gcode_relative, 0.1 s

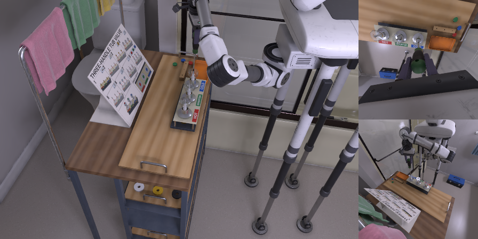R 573 -120 324, 0 0 -100, 16 -99 0, 31. Camera 662 1103 1096, -2 -69 -72, -100 1 2

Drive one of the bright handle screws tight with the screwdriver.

G91 G1 X0.2 Y0.3 Z0.0 A0.0 B0.0 C-11.8 S26.6
